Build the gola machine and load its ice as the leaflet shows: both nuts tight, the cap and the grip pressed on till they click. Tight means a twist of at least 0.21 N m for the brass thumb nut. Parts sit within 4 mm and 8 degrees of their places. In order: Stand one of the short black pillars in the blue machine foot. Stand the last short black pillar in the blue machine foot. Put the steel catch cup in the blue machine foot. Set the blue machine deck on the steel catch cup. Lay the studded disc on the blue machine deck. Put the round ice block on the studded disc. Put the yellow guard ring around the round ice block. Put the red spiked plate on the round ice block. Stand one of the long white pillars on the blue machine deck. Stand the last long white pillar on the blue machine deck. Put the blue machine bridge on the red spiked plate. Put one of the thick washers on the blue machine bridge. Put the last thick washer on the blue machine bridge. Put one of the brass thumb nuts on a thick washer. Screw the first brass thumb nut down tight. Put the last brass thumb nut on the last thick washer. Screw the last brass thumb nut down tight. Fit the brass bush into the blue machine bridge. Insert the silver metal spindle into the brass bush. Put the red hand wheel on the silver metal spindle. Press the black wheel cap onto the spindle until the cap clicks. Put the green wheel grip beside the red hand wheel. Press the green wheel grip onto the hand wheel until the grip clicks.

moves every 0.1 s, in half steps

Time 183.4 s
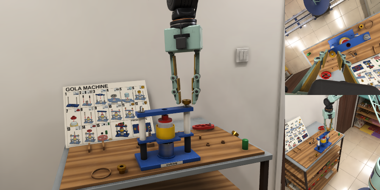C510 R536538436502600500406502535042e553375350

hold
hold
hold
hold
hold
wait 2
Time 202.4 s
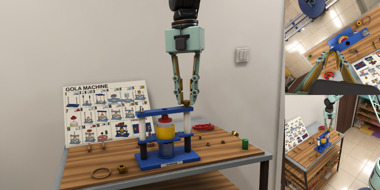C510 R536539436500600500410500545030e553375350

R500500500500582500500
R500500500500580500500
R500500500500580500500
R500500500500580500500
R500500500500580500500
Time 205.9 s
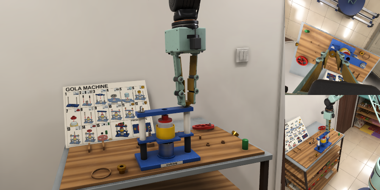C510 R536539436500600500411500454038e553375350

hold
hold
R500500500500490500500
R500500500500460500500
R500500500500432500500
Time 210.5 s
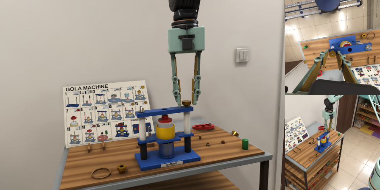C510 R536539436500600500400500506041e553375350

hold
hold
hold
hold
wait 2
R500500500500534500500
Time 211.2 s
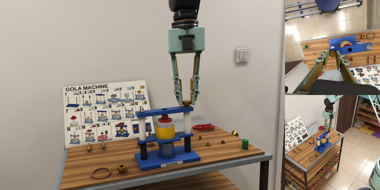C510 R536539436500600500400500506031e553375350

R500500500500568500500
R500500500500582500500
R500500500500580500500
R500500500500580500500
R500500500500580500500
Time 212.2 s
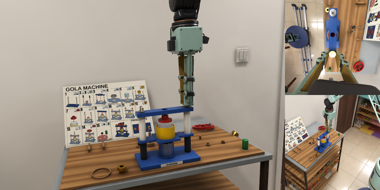C510 R536539436500600500496500600031e553375350

R500500500500580500500
R500500500500580500500
R500500500500580500500
R500500500500582500500
R500500500500580500500
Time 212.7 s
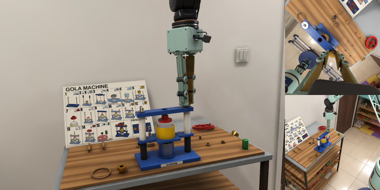C510 R536539436500600500560500580031e553375350

R500500500500580500500
R500500500500580500500
R500500500501580498500
R500500500500580500500
R500500500500580500500
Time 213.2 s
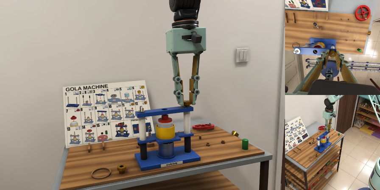C510 R536539436500600500600500509031e553375350

R500500500500580500500
R500500500500580500500
R500500500500580500500
R500500500500582500500
R500500500500580500500
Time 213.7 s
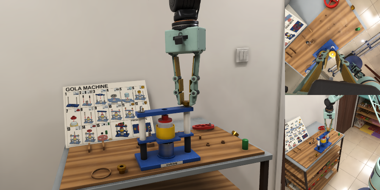C510 R536539436500600500578500437031e553375350

R500500500500580500500
R500500500500580500500
R500500500500580500500
R500500500500580500500
R500500500500580500500
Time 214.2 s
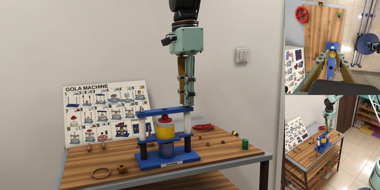C510 R536539436500600500513500401031e553375350

R500500500500580500500
R500500500500580500500
R500500500500580500500
R500500500500580500500
R500500500500580500500
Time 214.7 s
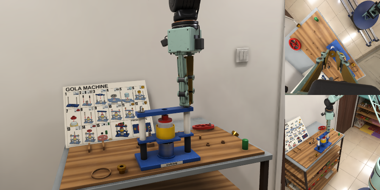C510 R536539436500600500441500419031e553375350

R500500500500580500500
R500500500500570500510
R500500500500540500509
R500500500500512500500
hold
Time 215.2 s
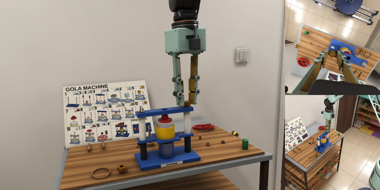C510 R536539436500600500410500456040e553375350

R500500500500490500500
R500500500500460500500
R500500500500432500500
R500500500500420500500
R500500500500418500500
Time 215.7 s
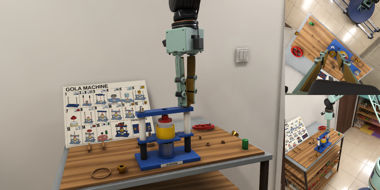C510 R536539436500600500437500422040e553375350

R500500500500418500500
R500500500500420500500
R500500500500420500500
R500500500500420500500
R500500500500420500500
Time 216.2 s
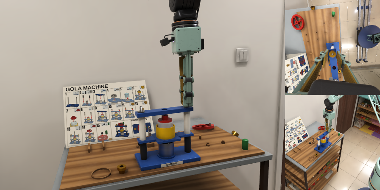C510 R536539436500600500501500400040e553375350

R500500500500420500500
R500500500500420500500
R500500500500420500500
R500500500500420500500
R500500500500420500500
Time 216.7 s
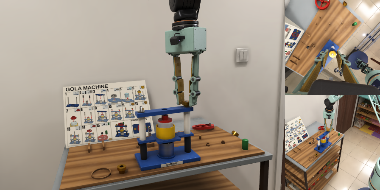C510 R536539436500600500575500434040e553375350

R500500500498420499500
R500500500498420499500
R500500500500420500500
R500500500500420500500
R500500500500420500500
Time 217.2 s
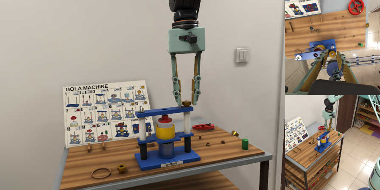C510 R536539436500600500600500504040e553375350

R500500500500420500500
R501500498500420500500
R500500500500420500500
R499500502500420500500
R500500500500420500500
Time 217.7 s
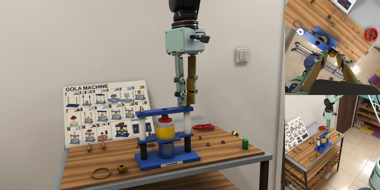C510 R536539436500600500570500572040e553375350

R501500498500420500500
R500500500500420500500
R500500500500422500500
R500500500500444500500
hold
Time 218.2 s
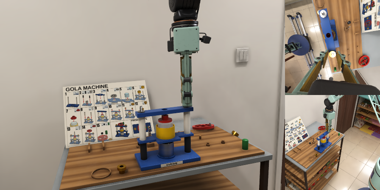C510 R536539436500600500508500600040e553375350

hold
R500500500500500500460
hold
hold
hold
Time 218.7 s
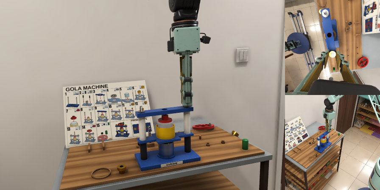C510 R536539436500600500506500600031e553375350

hold
hold
R500500500500536500500
R500500500500570500500
R500500500500580500500
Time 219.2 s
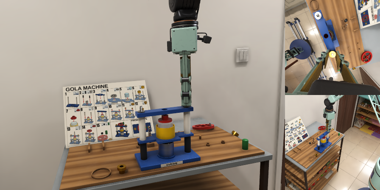C510 R536539436500600500531500595031e553375350

R500500500500580500500
R500500500500582500500
R500500500500582500500
R500500500500580500500
R500500500500580500500
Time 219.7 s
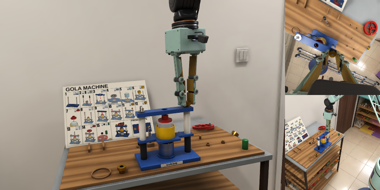C510 R536539436500600500588500547031e553375351

R500500500500580500500
R500500500500566500500
R500500500500534500500
hold
hold
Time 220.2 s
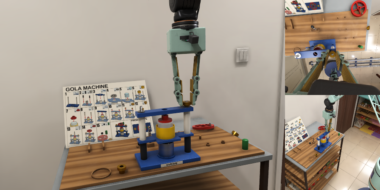C510 R536539436500600500600500503031e553375351

R500500500500518500500
R500500500500538500500
R500500500500546500500
R500500500500546500500
R500500500500546500500
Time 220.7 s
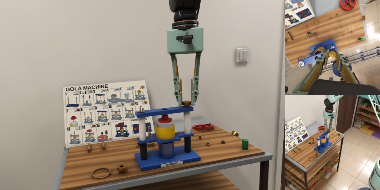C510 R536539436500600500596500472031e553375351

R500500500500544500500
R500500500500544500500
R500500500500546500500
R500500500500546500500
R500500500500546500500
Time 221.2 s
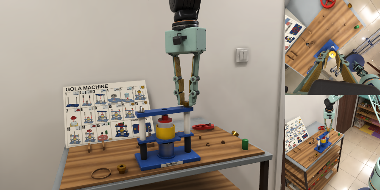C510 R536539436500600500575500434031e553375351

R500498500500544500500
R500498500500544500500
R500498500500546500500
R500498500500546500500
R500498500500546500500
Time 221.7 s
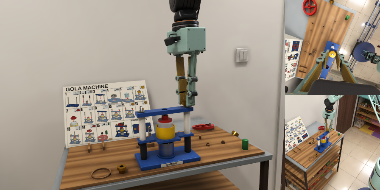C510 R536539436500600500541500409031e553375350

R500498500500546500500
R500498500500546500500
R500498500500544500500
R500498500500534500500
R500498500500522500500
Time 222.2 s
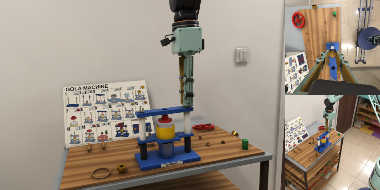C510 R536539436500600500504500400031e553375350

R500498500500518500500
R500498500500518500500
R500500500500516500500
R500500500500516500500
R500500500500516500500
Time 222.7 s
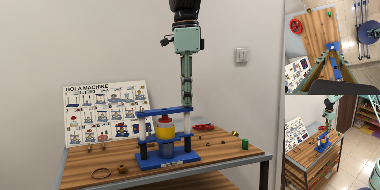C510 R536539436500600500488500401030e553375350

R500500500500516500500
R500500500500516500500
R500500500500516500500
R500500500500516500500
R500500500500518500500
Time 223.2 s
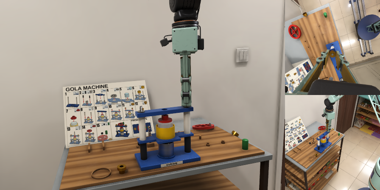C510 R536539436500600500476500403030e553375350

R500500500500520500500
R500500500500498500500
hold
hold
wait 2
R500500500500498500513
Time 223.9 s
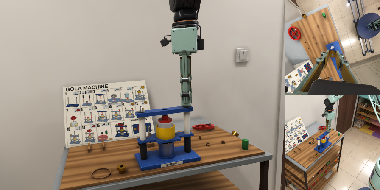C510 R536539436500600500473500404030e553375350

hold
hold
hold
hold
hold
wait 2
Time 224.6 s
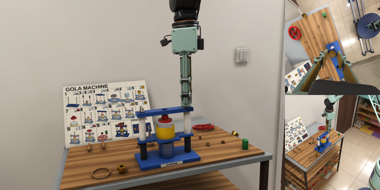C510 R536539436500600500474500403043e553375350

R500500500500500500481
hold
hold
hold
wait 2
R500500500500506500491
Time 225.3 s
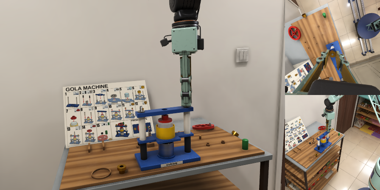C510 R536539436500600500474500403030e553375350

R500500500500516500500
R500500500500526500500
R500500500500530500500
R500500500500526500500
hold
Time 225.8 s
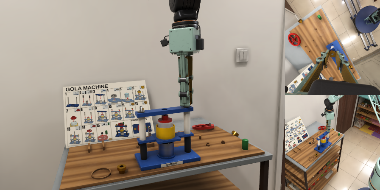C510 R536539436500600500457500410031e553375350

hold
hold
R500500500500502500512
hold
hold
hold
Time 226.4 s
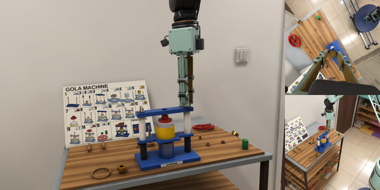C510 R536539436500600500455500411043e553375350

hold
hold
R500484500
R502466501500500500508
R506456501
R513458509501498503500
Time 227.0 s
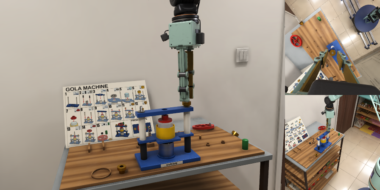C510 R537534436500600500455500411044e554373347

R526470519500496504500
R541486529499494506500
R554506539500490512500
R562522545500486516500
R576536553501480523500
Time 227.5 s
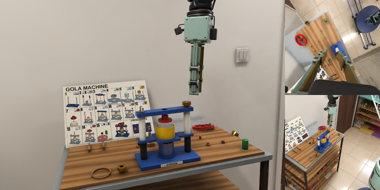C510 R548531444492600500462497407051e564375351

R587550561503476529500
R596556566503474531500
R596558566505472532500
R592558566505474532500
R591556563506476531500
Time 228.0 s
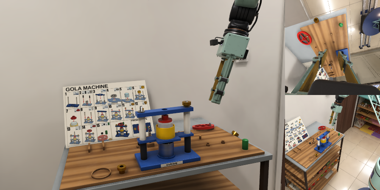C510 R573545461466594495488491401051e589395371

R584552559507476529500
R579548555505478528500
R574546552504480525500
R569546549505482523500
R562544545505482523500
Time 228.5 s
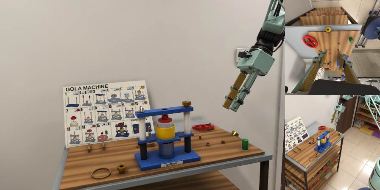C510 R594557475446583488512494401051e612425388

R556546540505484521500
R549548536503486520500
R543552530504488518500
R537558527502488517500
R530562523501490514500
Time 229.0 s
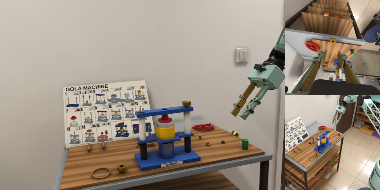C510 R608570484436574481527499404051e626460399

R521564516501494510500
R511558508502498508500
R504542505
R501526503
hold
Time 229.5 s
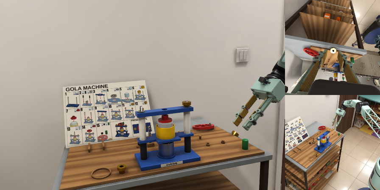C510 R611582487432570479531501405051e630480402

R500504500
hold
hold
hold
R492508493
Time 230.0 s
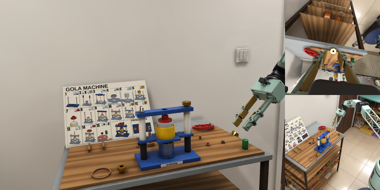C510 R611583487432570479530501405051e630480401

R484518487503500499500
R478524486504502497500
R476524489504504497500
R481520494504502497500
R488514498
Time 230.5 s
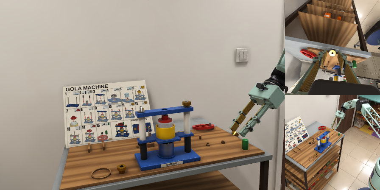C510 R606589484432571482528504404051e628473401

R494504499
hold
R500498500501500498500
R502500501501500498471
R500500500
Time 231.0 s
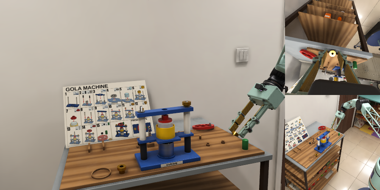C510 R605589484433572483529504404049e627471401

hold
hold
hold
hold
hold
hold
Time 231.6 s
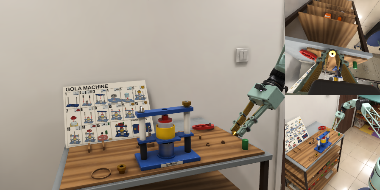C510 R605590484433572483529504404030e627471401

R500484500
R498468499
R486454497500498500500
R466450491502492501500
R433446481509474500500
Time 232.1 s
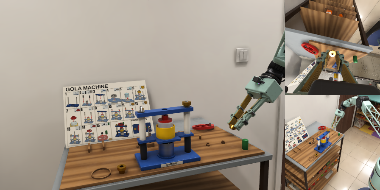C510 R600580482433572482532506406030e625463400

R410444473515458501500
R401446473520444502500
R407450474520436504500
R411454474522434505500
R413456475522434505500
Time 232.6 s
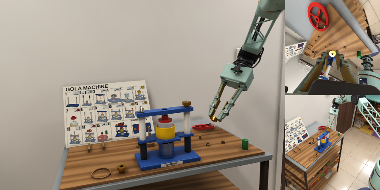C510 R575566476445576466575525438030e604449401

R413454475523434504500
R411454474523434504500
R413452471523434504500
R415452472523434504500
R416452466525434504500
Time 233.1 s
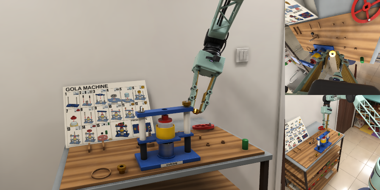C510 R552554469467584457593536499030e579435398

R418452462525436504500
R421450457526436503500
R425452454526436503500
R429452447524436502500
R432450445524438502500
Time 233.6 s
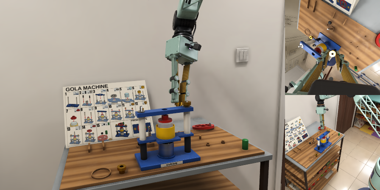C510 R531542456488593465573532560030e557411384

R431450442525438504500
R432450440525436504500
R434452441525436504500
R434452441523438504500
R436454442523440504500
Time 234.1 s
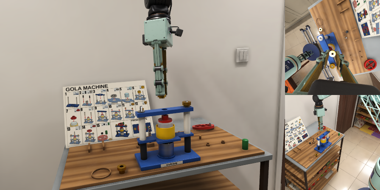C510 R513529441500599486524514596030e543385359

R438458443521446503500
R442466448517456502500
R444476451511466504500
R452492458505476503500
R464508466503486504500
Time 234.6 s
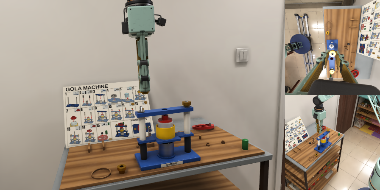C510 R498523428501600500490500599030e536371340

R475528479501494503500
R486538488499498502500
R494536494499498502500
R500526500
hold
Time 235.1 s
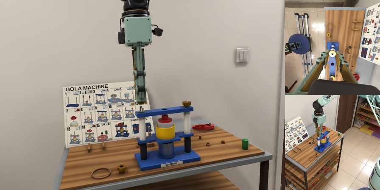C510 R495531425500600500487500599030e533373341

R500502500
hold
hold
hold
R500502500
R499508502
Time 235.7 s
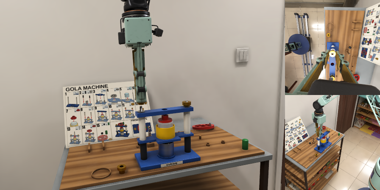C510 R495532425500600500487500599030e533373341

R497512501
R497512501
R500510500
R500510500
R500510500
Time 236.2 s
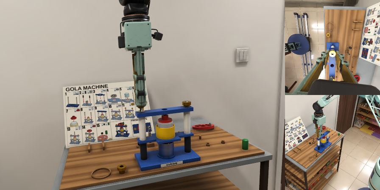C510 R495535426500600500487500599030e532375343

R501510498
R503508499
R501506498
R500500500
hold
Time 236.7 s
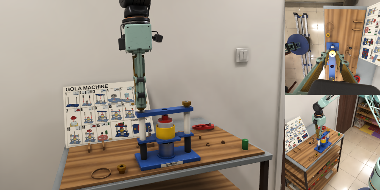C510 R495536426500600500487500599030e532375343

hold
hold
hold
hold
R501500498500534500500
R501500498500570500500
